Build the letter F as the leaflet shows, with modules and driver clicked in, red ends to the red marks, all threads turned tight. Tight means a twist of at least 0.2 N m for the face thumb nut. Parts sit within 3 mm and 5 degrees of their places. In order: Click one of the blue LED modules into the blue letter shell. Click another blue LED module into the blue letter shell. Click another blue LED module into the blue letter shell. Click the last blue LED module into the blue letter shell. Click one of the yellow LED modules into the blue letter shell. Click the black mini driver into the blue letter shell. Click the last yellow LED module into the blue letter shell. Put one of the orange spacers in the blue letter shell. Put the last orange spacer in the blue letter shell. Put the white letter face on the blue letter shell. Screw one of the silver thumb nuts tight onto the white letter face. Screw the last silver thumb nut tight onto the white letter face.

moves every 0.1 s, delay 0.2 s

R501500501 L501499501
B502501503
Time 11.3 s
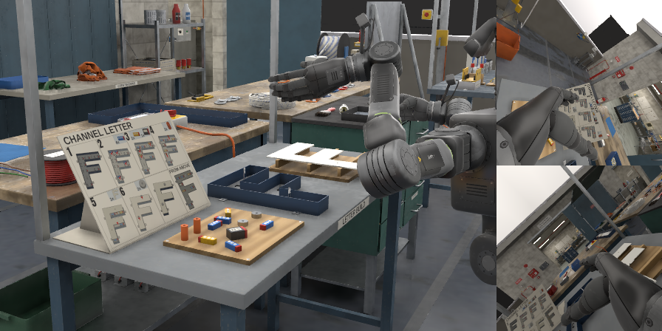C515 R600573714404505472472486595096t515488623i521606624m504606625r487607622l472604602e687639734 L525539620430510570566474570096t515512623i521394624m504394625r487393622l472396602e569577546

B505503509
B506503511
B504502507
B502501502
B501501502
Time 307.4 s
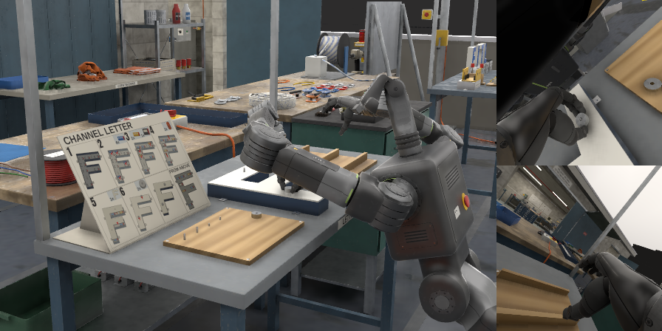C515 R575600789458576549450436558086t515496624i521598625m504597625r487598622l473594607e672616780 L531628684500600500412500548023t513473624i524436626m506434626r490458556l478458551e510586621

L500500499501438500500t501502500i500494500m500495500r500500503l501502503e493512446
L500500499501437500500i500494500m500495500r500501503l501502506
L500500499501438500500r500502506l500501503e510491446
L501500499500440500500r500501505l501502503
L501500499500443500500l501501503e523472462
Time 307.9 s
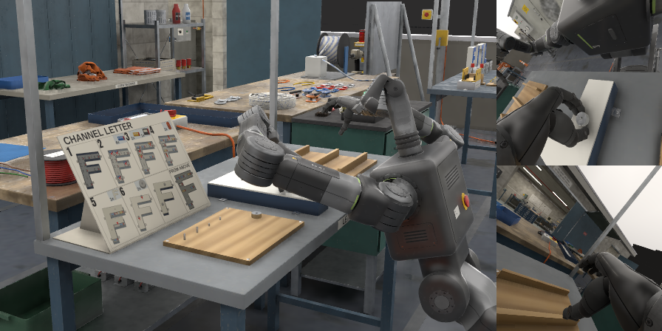C515 R575600789458576549450436558086t515496624i521598625m504597625r487598622l473594607e672616780 L530628684500600499417499445031t514476624i524430625m506429625r490458559l478460555e509586594

L500500499501447500500r500500502l501501503
L500500499501450500500m500501500r500500502e531459483
L501500499500454500500i499499500l500500501
L501500499500457500500t501495499i499502499m500502499
L500500499500458500500t502489498i499506499m500504499r500500498l500499498e531463512
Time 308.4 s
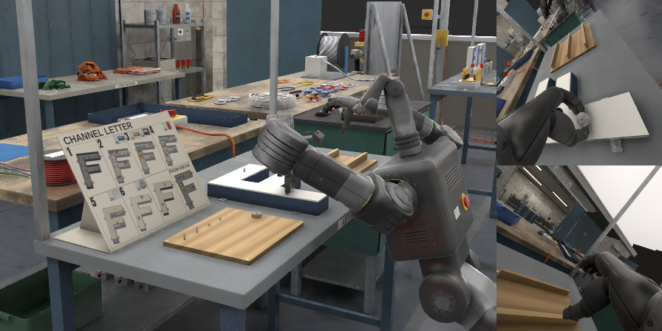C515 R575600789458576549450436558086t515496624i521598625m504597625r487598622l473594607e672617780 L530628684500600500490500401032t514476624i524429625m506429625r490459565l479461559e520573582

L500500499500458500500t502485497i500508499m500506498r500500497l501499497e520475518
L500499499500454500500r500500497e511482526
L500499500500450500500t502491498m500503500r500500497l501499498e504487536
L500499501500445501500t503495499i499501500m500500501r500500497l500500498e495494548
L500499501500441501500t503497499m500498501l500500498e485505558
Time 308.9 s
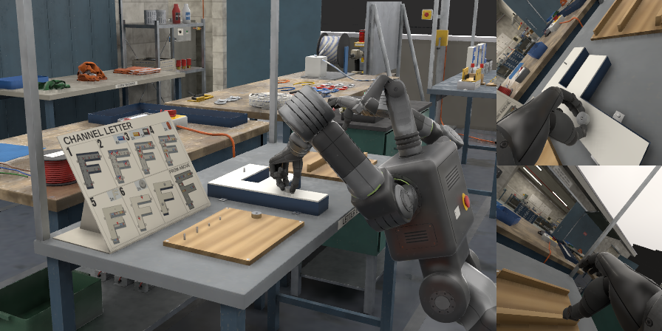C515 R575600789458576549450436558086t515496624i521598625m504597625r487598622l473594607e671617780 L531628683501600500562499421020t513470623i524434625m506435623r490459563l479460556e533557588

L500499501500438500500t504498500i500499500r500499497l500500498e479516564
L500500500500437499500t503502501i501497501m500496501r500499499l500499500e485518562
L500500499499437499500r500500502l501500502
L501500499499437500500t503503501i500497501r500502504l501502504e516497548
L502500499499438500500t503502500i500498500r500503504
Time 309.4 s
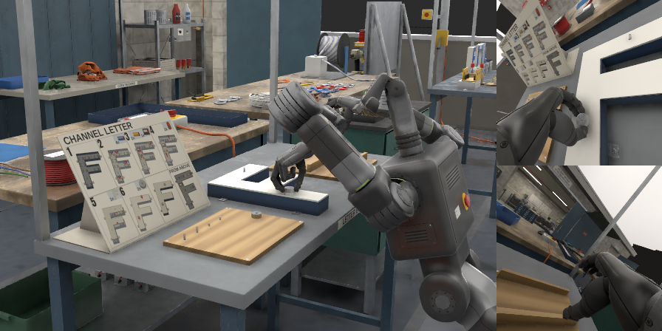C515 R575600789458577549450436558086t515496624i521598625m504597625r487598622l473594607e672617780 L530628683500600501597499525027t512475624i524433625m506432625r490459559l478459554e528559621

L502500499499436499500t503501500r500501503l500501503e513501534
L501500499499453499500t503501500r500500502
L501500499499477499500
Lt502500500r500499501l500499501
L502500499500499499500r500499501
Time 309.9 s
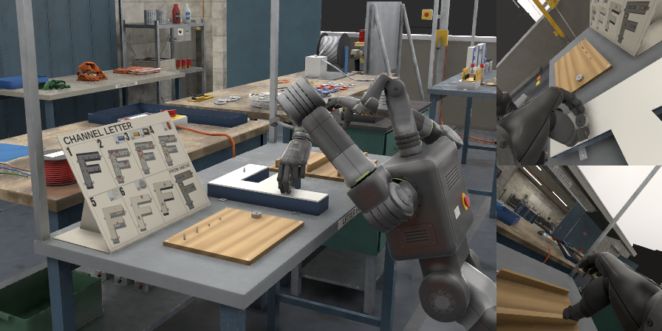C515 R575600789458576549450436558086t515496624i521598625m504597625r487598622l473594607e671617780 L530628684499600500535500594031t515477625i524430625m506431625r490461565l479461559e533559634

Lr500499501
Lt500499499
Lt499496500i500504500m500503500
L501500498500502500500t499495500i500505500m500504500
L501500498500503500500i500505500m500504500
L501500498500504500500t499495500i500506500m500504500
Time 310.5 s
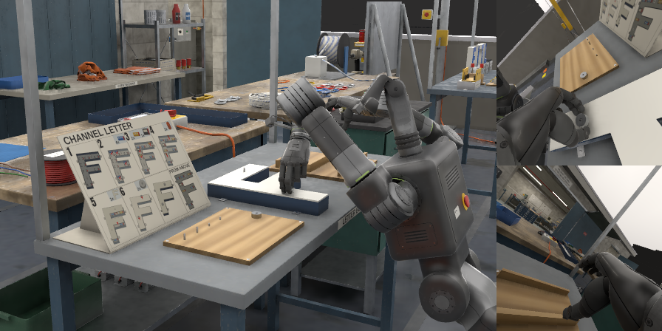C515 R575600789458576549450436558086t515496624i521598625m504597625r487598622l473594607e671617780 L531628683500600500533500594028t516475624i524432626m506433625r490460566l478461559e533559634

L501500499500504499500t499500500i500505500m500504500
L501500498500505499500t499499500i500501500m500501500
L500500499500506500500t499493498i499503499m500502499r500500499
L501500499500512500500t500486496i499505498m500504498r500500497l501500497
L501500499500522500500t500482495i499507497m500506497
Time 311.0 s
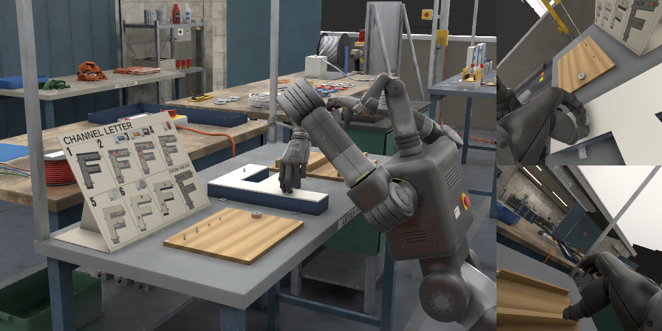C515 R575600789458576549450436558086t515496624i521598625m504597625r487598622l473594607e671617780 L531628683500600500540500592022t516474625i524437626m506436625r490460566l478461559e533559633

L500500498500540500500t500484495i499508497m500507497r500500497
L500500498500554500500t499485496r500500497l501500498e491499473
L500500497500561500500l500500498
L500500497500562500500r500500497l500500498e481508457
L500500498500563500500l500500498
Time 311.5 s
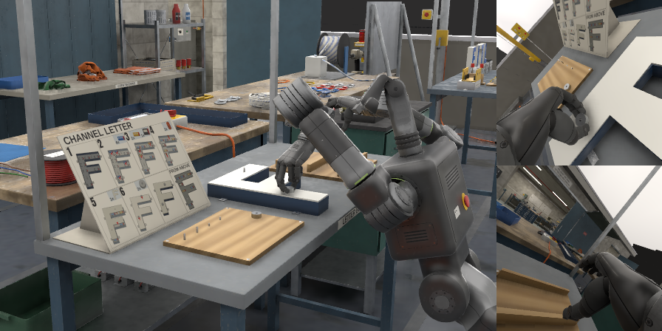C515 R575600789458576549450436558086t515496624i521598625m504597625r487598622l473594607e671617780 L531628684500600500581500559019t518471624i524438625m506437625r490460562l479461556e531558626

L500500498500563500500t497484496r500499497l500499498e466536449
L500500498500562500500
L499500498500561500500l500499498
L499500498500558501500r499499498e483541454
L499500498501555500500
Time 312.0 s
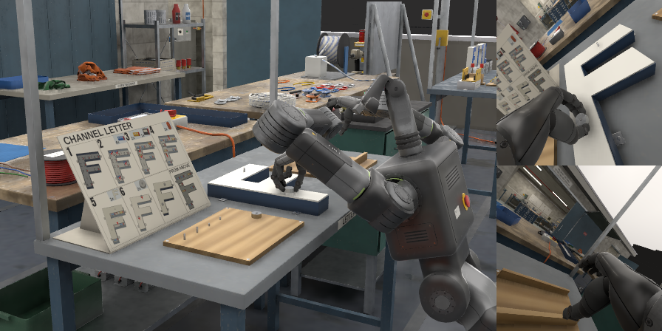C515 R575600789458576549450436558086t515496624i521598625m504597625r487598622l473594607e671617780 L531628684501600499583499445019t518471624i524438625m507437625r490459558l479460553e515575596

L499500498501552500500
L498500499501551500500t497485495r500498499l500499499e486543487
L498500499501550500500e485545502
L498500499501551499500
L498500499500552499500
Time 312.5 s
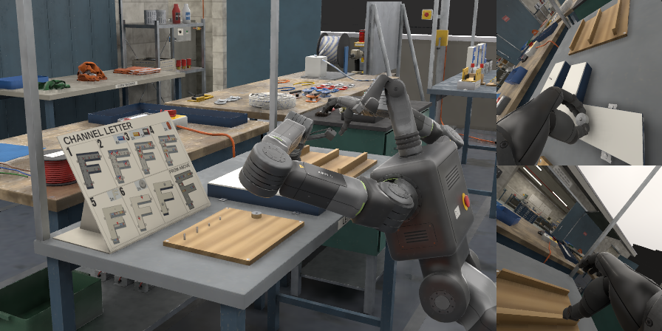C515 R575600789458576549450436558086t515496624i521598625m504597625r487598622l473594607e672617780 L531628684500600499512499401019t518471624i524438625m507436625r490458556l478459551e510591586

L499500499500556500500
L499500499500559499500e491516542
L499500499500562499500
L499500500500563499500t496486496m499508497
L500500500500563499500e502505559
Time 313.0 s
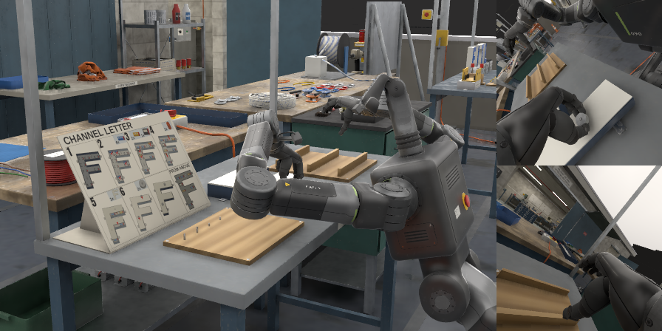C515 R575600789458576549450436558086t515496624i521598625m504597625r487598622l473594607e672616780 L531628683500600499418499442019t518470624i524437625m507436625r490457555l478458551e503607603

L500500500500563500500e507492554
L500500500500559500500e511472542
L501500500499553500500e518446528
L501500499499544500500e523436519
L500500499500526499500e517459511
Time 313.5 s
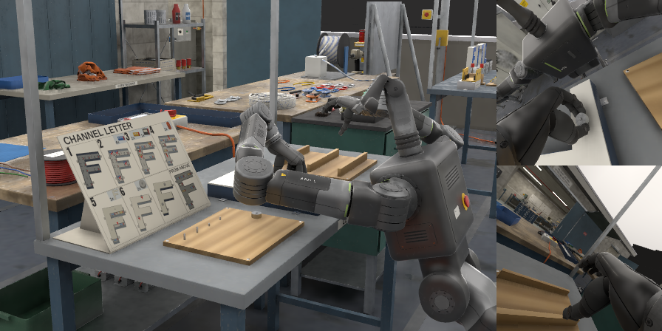C515 R575600789458576549450436558086t515496624i521598625m504597625r487598622l473594607e671617780 L531628683500600500410500544019t518470624i524437625m506436625r490457555l478458551e507597626

Lt495486496i499508498
hold
hold
hold
L501499499500500500500
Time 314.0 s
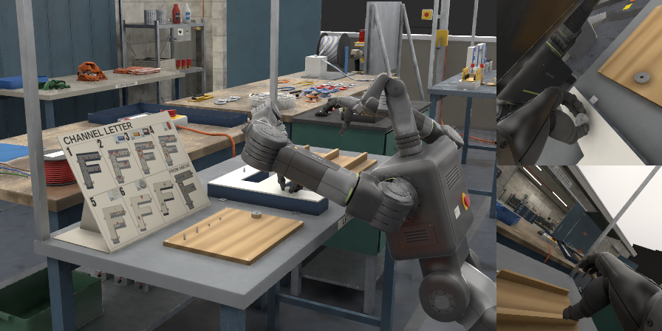C515 R575600789458576549450436558086t515496624i521598625m504597625r487598622l473594607e672616780 L531628683500600500428500570018t517470624i524438625m506436625r490457555l478458551e511586628

hold
hold
hold
L501499499500500500500
hold
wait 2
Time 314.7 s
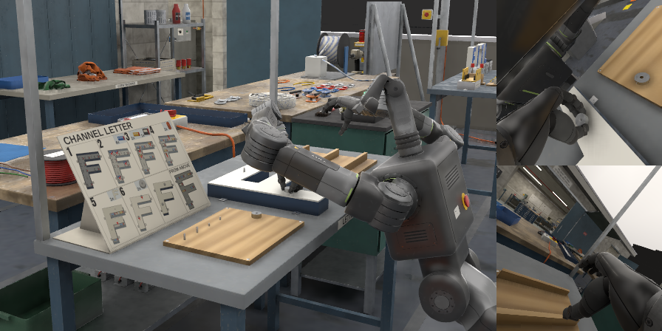C515 R575600789458576549450436558086t515496624i521598625m504597625r487598622l473594607e672616780 L531628683500600500428500570018t516471624i524438625m506436625r490457555l478458551e511586628

hold
L501500499500499500500t498493498i499503499m500504498
L501500500500496499500t501500500i500500501m500501500
L501500500500486499500t500501500i500499500m500499500
L501500500500474499500t500501500i500498500m500498500e496500485
L501500500500458500500t500502500i500498500m500498500
L500500499500445500500t500502500i500498500m500497500e495496457
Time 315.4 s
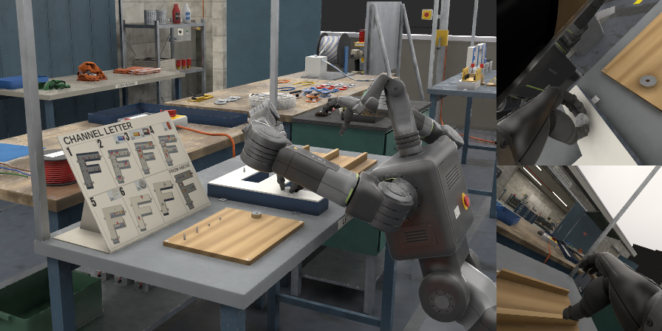C515 R575600789458576549450436558086t515496624i521598625m504597625r487598622l473594607e672616780 L531628684500600500417500555023t516473624i525436626m506434625r490457555l478458551e510586625

L499500498500440499500t500504500i500497500e491507449
L499500498500438499500i500496500m500498500e492514446
L500500499501438499500t501503500
L500500498501439500500e510490445
L500500498501440500500
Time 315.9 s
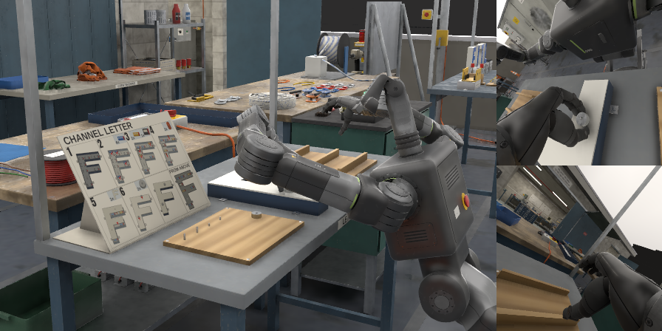C515 R575600789458576549450436558086t515496624i521598625m504597625r487598622l473594607e672616780 L531628684500600500410500457030t515477624i525432625m506431625r490457555l478458551e508588600

L501500498501442500500e522474459
L501500499502448499500t500499500i499500499
L500500499501451500500e530462481
L500500498501455500500t501499500i500501500
L501500498501457500500t502499500e539451502
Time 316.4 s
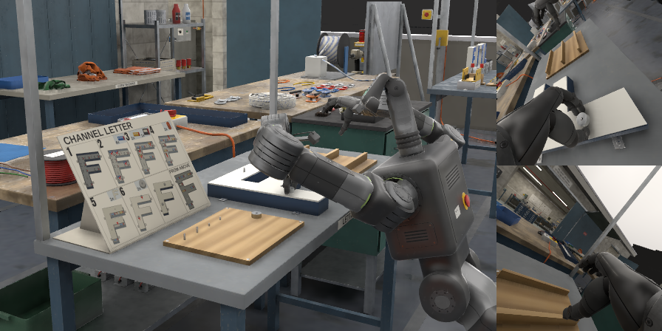C515 R575600789458576549450436558086t515496624i521598625m504597625r487598622l473594607e672616780 L530628684501600501486501401031t515477624i524432625m506431625r490457555l478458551e519574582

L502500498500459500500e533459510
L501500498500459501500e521472517
L500500499500456501500i500498500r500502502l500501502e510483524
L499500499500453501500e502488533
L500500499500448501500r500501502e494494545
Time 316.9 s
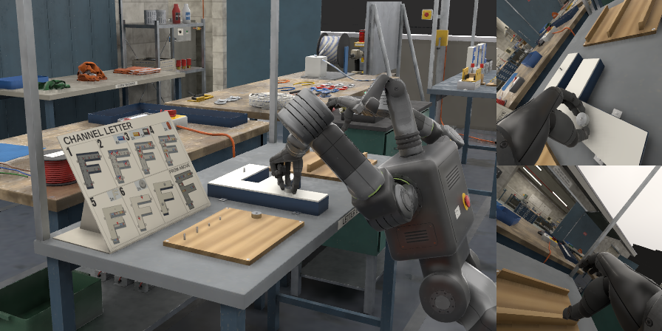C515 R575600789458576549450435558086t515496624i521598625m504597625r487598622l473594607e672617780 L531628683500600502558501418030t516476624i525432625m506431625r490457556l478458551e532557587

L500500499500443501500t501500500e487502557
L501500500500440502500l501500501e482512566
L501500500499438501500e491511566
L501500499499438501500
L501501498498439501500t501500501
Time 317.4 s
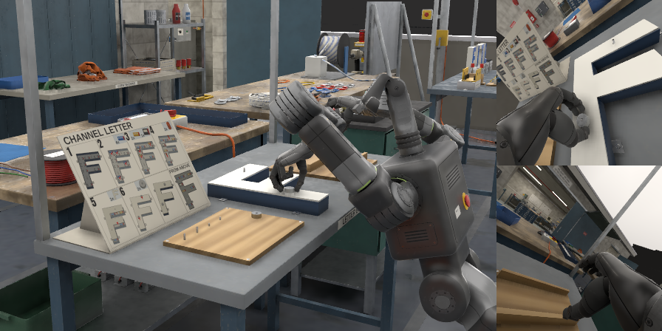C515 R575600789458576549450436558086t515496624i521598625m504597625r487598622l473594607e672616780 L531628684498600501600502494030t516476624i525431625m506431625r490458558l478459553e528558608

L502502498498452501500
L501502499499474500500
L500502499499492500500
Lt504501501
Lt504501500
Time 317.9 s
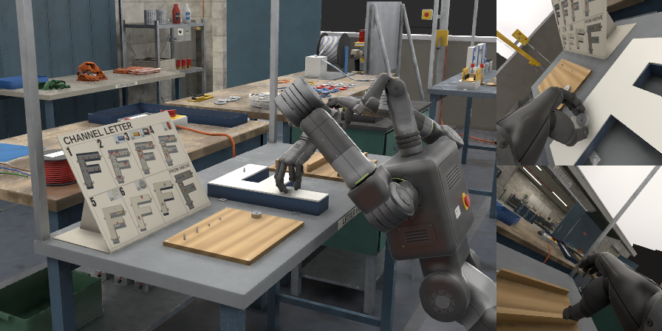C515 R576600789458576549450436558086t515496624i521598625m504597625r487598622l473594607e671617780 L531628684498600499576503565029t513475624i525431625m506431625r490458558l478459553e531558629

Lt502497500i499502500m501503500r500501508l501502506
L501501498t501494500i499504500m501505500
L501500498t501495500i499504500m500505500r500501506
L501500498499501500500t500494500i500504500m500505500
L501500498499502500500t500499500i500504501m500505500
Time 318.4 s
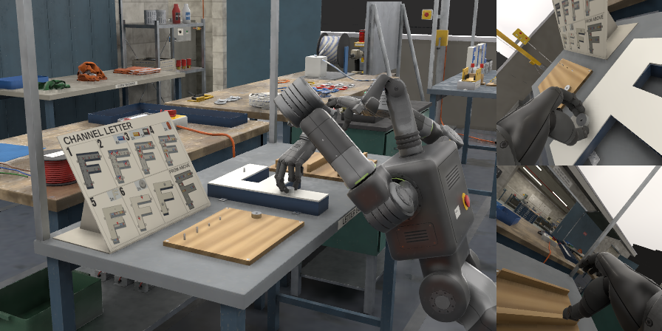C515 R575600789458576549450436558086t515496624i521598625m504597625r487598622l473594607e671617780 L531628684498600498576503565024t515473625i524434625m507435625r490460566l479461559e532558629

L501500498499504500500i500504500m500500499
L501500498499507500500t500496499i500501500m500502499
L501500498499512500500t501481495i499506498m499508497r500500499l500500499
L501500498499515500500t502468488i498513495m499515494r500500497l500500498
L501500498499518500500t504460481i497519492m499519491l501500497
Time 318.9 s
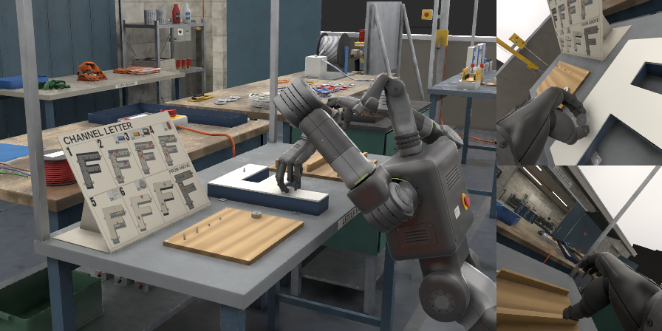C515 R575600789458576549450436558086t515496624i521598625m504597625r487598622l473594607e671617780 L531628684497600498580503559021t516473625i524437626m506437625r490460566l479461559e531558628

L500500498500520500500r500500497
L500500498500521500500t502462482m499519491r500500497l501499497e495500485
L500500498500521500500r500500497
L500500498499520500500r500500497l500500498
L500500498500521500500r500500497l500500498
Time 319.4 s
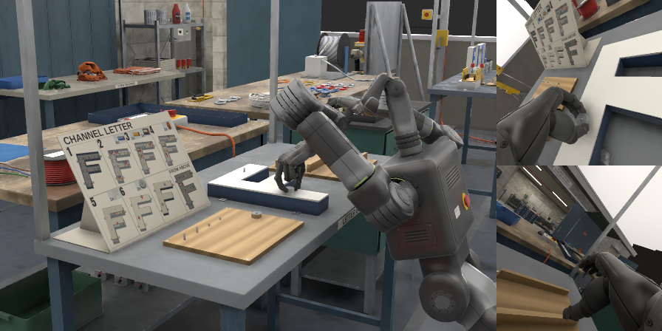C515 R575600789458576549450435558086t515496624i521598625m504597625r487598622l473594607e671617780 L531628684497600499595504530017t517470624i524438625m505438625r490460561l479460555e529559622

L499500498500521500500
L499500498500521500500
L500500498499520500500r500499498l500499499
L500500498500521500500
L499500498500521500500e485517481
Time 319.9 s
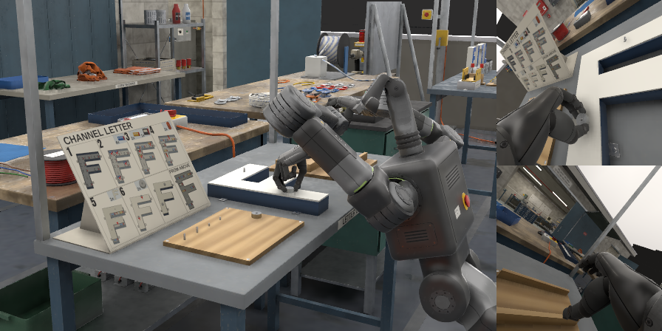C515 R575600789458576549450435558086t515496624i521598625m504597625r487598622l473594607e672617780 L531628684497600500599503490017t517470624i524438625m505438625r490460558l479460552e524562611

L499500498500521500500t501462482r499499499l500499499
L499499498500520500500
L499499498500520500500
L499500498500519500500i497519492r500498499
L499499498500517500500
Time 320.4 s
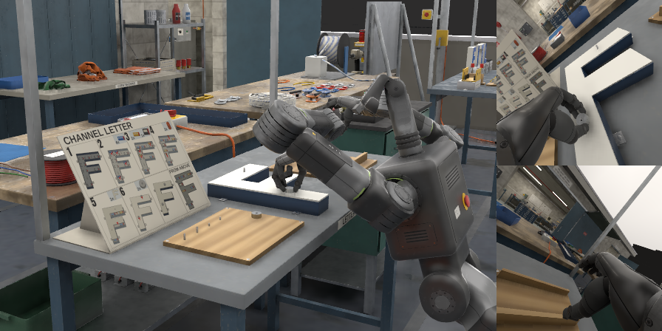C515 R575600789458576549450436558086t515496624i521598625m504597625r487598622l473594607e671617780 L531628683497600502589503455017t516470624i524438625m505438625r490459556l478459551e518570601

L499499498500510500500
L499499498500504500500
hold
Lt500462482
hold
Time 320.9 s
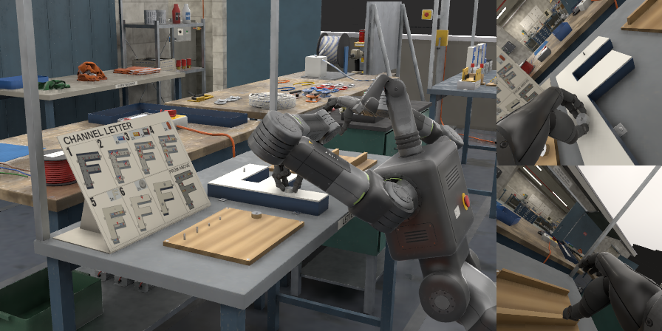C515 R575600789458576549450436558086t515496624i521598625m504597625r487598622l473594607e672617780 L531628683498600502581503441017t516470624i525438625m505438625r490457556l478458551e516573597

L499499499500503500500
L499499498500508500500
L499499498500512500500
L499499498500514500500
L499499498500515500500
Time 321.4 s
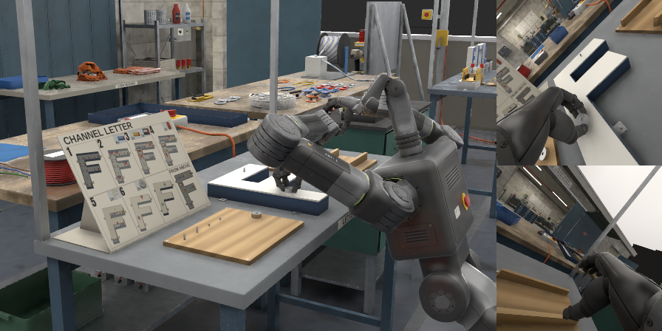C515 R575600789458576549450436558086t515496624i521598625m504597625r487598622l473594607e672617780 L531628683498600502574503433016t514470624i525439625m505438625r490457556l478458551e515576594

L499499498500515500500
L499499498500514500500
L499499498500514500500
L499499499500514500500
L499499499500515500500
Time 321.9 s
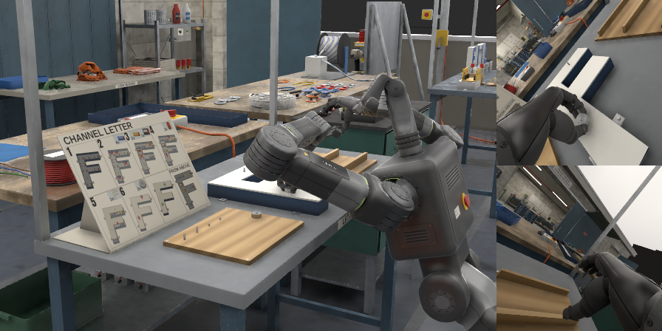C515 R575600789458576549450436558086t515496624i521598625m504597625r487598622l473594607e672617780 L531628683498600503554503416016t514470624i525439625m505438625r490457556l478458551e513582588

L499499498501512500500
hold
hold
Lt503463482i495519492
hold
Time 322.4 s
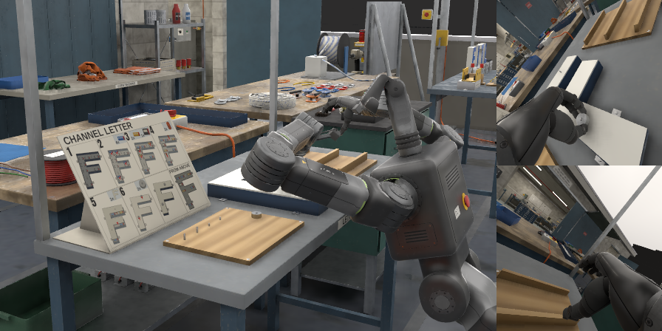C515 R575600789458576549450436558086t515496624i521598625m504597625r487598622l473594607e672616780 L531628683499600504540504409017t514470624i525438625m505438625r490457556l478458551e512586585

L499499499500501500500
L499499499500506500500
L498499499500511500500
L498499499500514500500e499507494
L499499499500514500500
L499499499500514500500
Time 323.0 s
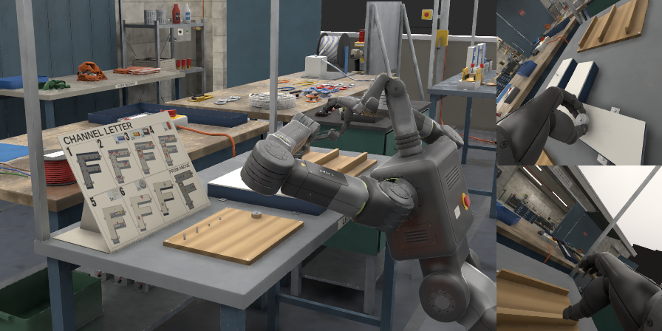C515 R575600789458576549450436558086t515496624i521598625m504597625r487598622l473594607e672616780 L531628683499600503528503404017t514470624i524438625m505438625r490457556l478458551e511588584

L499499499500515500500
L499499499500515500500
L499499499500515499500
L499499499500514499500
L499499499501514500500
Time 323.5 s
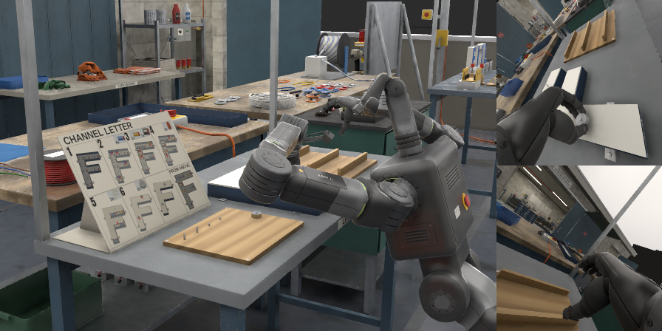C515 R575600789458576549450436558086t515496624i521598625m504597625r487598622l473594607e672616780 L531628683500600503503503400017t515470624i524438625m505438625r490457556l478458551e510592583

L499499499501509500500
hold
L500499499500501500500
hold
Lt499463482i497521491
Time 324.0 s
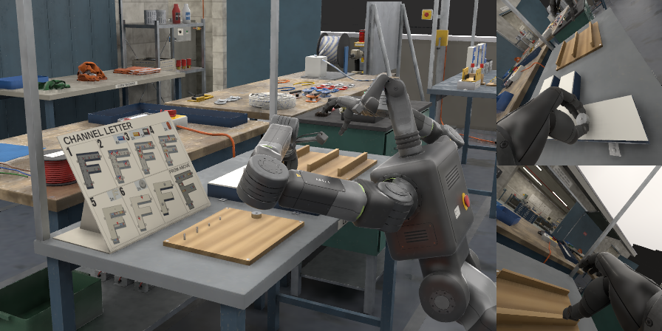C515 R575600789458576549450436558086t515496624i521598625m504597625r487598622l473594607e672616780 L531628683500600504490504401017t516470624i524437625m504439625r490457556l478458551e509595583

L500499499500503500500
L500499499500509500500
L500499499500513500500
L500499499500515500500e497505504
L500499499500515500500
L500499499500515500500
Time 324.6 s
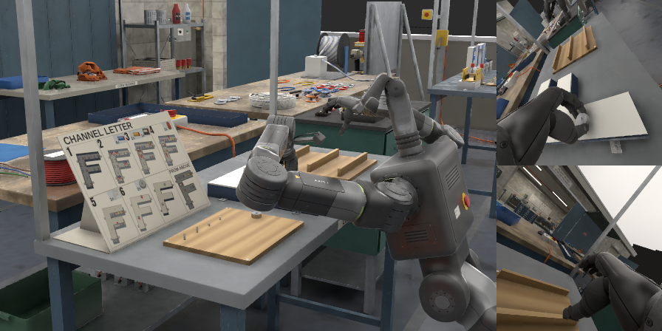C515 R575600789458576549450436558086t515496624i521598625m504597625r487598622l473594607e672616780 L531628683501600503477503403016t516470624i525438625m505439625r490457556l478458551e508597584

L500499499500514500500
L500499499500514500500
L501499499501512500500t497463483i495522491
hold
hold
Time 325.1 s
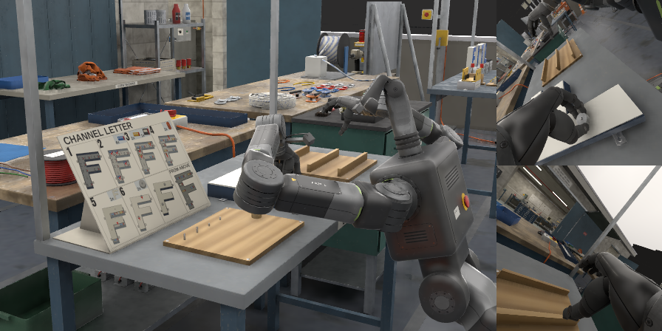C515 R575600789458576549450436558086t515496624i521598625m504597625r487598622l473594607e671617780 L531628683501600503454503411016t517470624i526438625m504439625r490457556l478458551e506600588

L500499499500501500500
hold
hold
L500499500500506500500
L500499500500511500500
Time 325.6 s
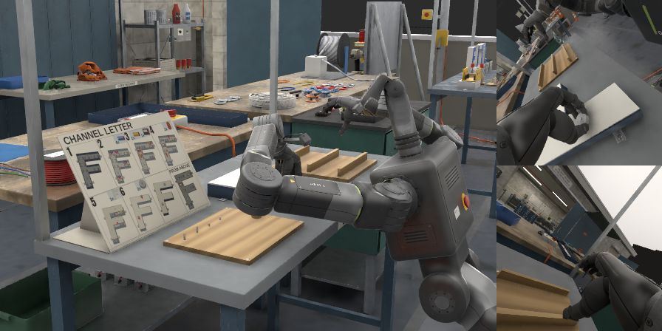C515 R575600789458576549450436558086t515496624i521598625m504597625r487598622l473594607e671617780 L531628683502600503451504413015t516469624i526440625m504439625r490457556l478458551e506601588

L500499500500513500500
L500499499500514500500e498501511
L500499499500515500500t495463482i493521490m501519490
L501499499500514500500
L500499500500510500500
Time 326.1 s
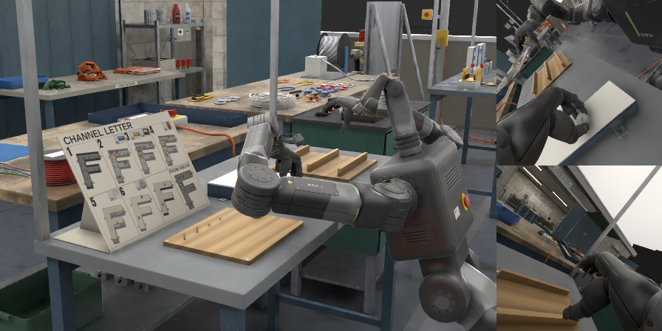C515 R575600789458576549450436558086t515496624i521598625m504597625r487598622l473594607e672616780 L531628683502600503435503424015t517469624i526439625m504439625r490457556l478458551e505602592

L499499501500507500500t496464483i501521492m504520489
L499499501500505500500
L499499501500505500500t494464482
L500499500500505500500t493464482i500523491
L500499500501505500500
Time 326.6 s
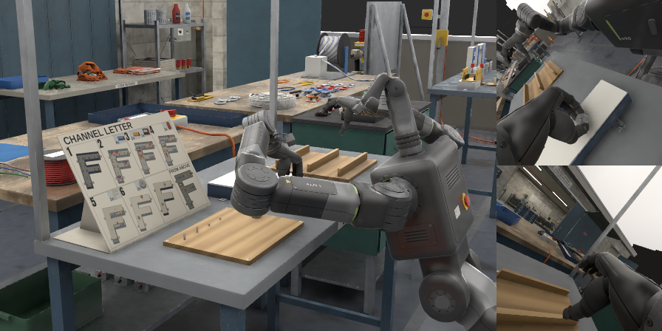C515 R575600789458576549450436558086t515496624i521598625m504597625r487598622l473594607e672616780 L531628683503600502425503434016t517469624i520436625m501440625r490457556l478458551e504603596

hold
Lt492464482
hold
hold
L500499501500507500500
L500499501500513500500
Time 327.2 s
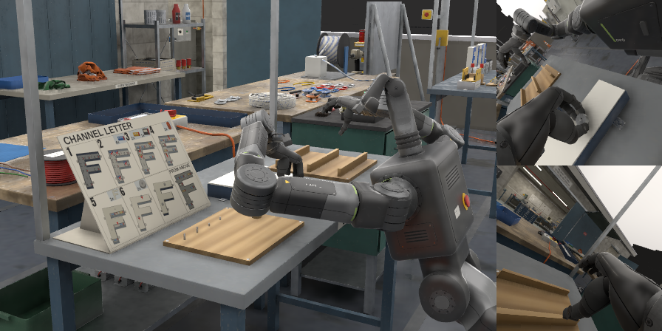C515 R575600789458576549450436558086t515496624i521598625m504597625r487598622l473594607e672616780 L531628683503600502422504438016t517469624i522437625m501440625r490457556l478458551e504604597

L500499501500517500500
L500499501500516500500
L500499501500511500500
hold
hold
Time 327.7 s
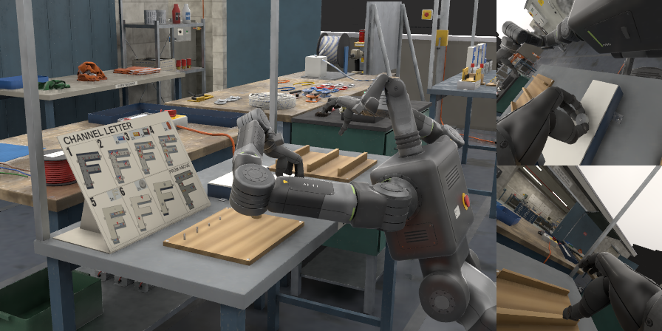C515 R575600789458576549450436558086t515496624i521598625m504597625r487598622l473594607e672616780 L531628683504600501410504456015t517469624i522437625m501441625r490457556l478458551e503605603

Lt496472489i499517493m505515492
L501498500501500500500t496490497i500506498m502505498
Lt499500500i499500500m499500500
L501497498t497501500i499499500m497499500
L501497499t498501500i499498500m499498500e501494501
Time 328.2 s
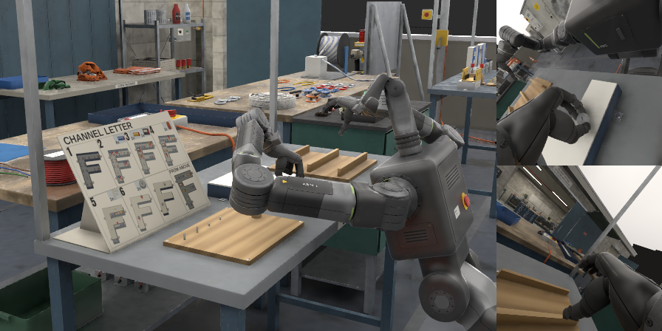C515 R575600789458577549450436558086t515496624i521598625m504597625r487598622l473594607e672616780 L531628683504600502410504457018t520471625i523436625m502440625r490457556l478458551e503605603

L500496500t498501500i499498500m499498500e501494501
L500493499t498505499i499495500m500494500r500501502l500501501e500497502
L501491499t496506499i501494500m502492500r500502504l500501503e500497503
L501489499i501496500m504494500r500501503l500501503
L501488498t498501500i501500500m503496500r500501506l501501505
